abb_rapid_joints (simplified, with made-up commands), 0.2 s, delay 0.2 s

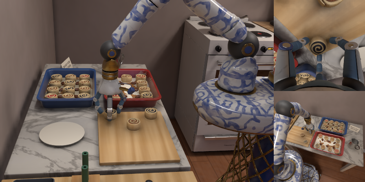R joints 5 46 6 96 -7 38 -22, 554 -3 36, 0 0 -100, 89 45 0, 62, tips 0 -39 146, 34 19 146, -34 20 147. Torso joints 551. Base. Camera 626 1088 631, -14 -90 -41, -99 14 5
MoveAbsJ [5.0,46.0,6.3,96.2,-7.2,38.3,-21.6], v10, fine, tool0;
g_MoveTo 62.3;
Set_thumb [0.0,-39.3,146.4];
Set_index [34.1,19.4,146.3];
Set_middle [-33.6,19.7,146.6];
Set_torso [551.4];
Set_base [0.0,0.0,0.0];

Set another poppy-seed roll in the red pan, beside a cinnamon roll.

MoveAbsJ [5.0,45.9,6.3,96.3,-7.2,38.2,-21.6], v10, fine, tool0;
g_MoveTo 56.9;
Set_thumb [0.0,-35.3,146.4];
Set_index [31.1,17.4,146.3];
Set_middle [-29.6,17.7,146.6];
Set_base [0.2,0.0,0.0];
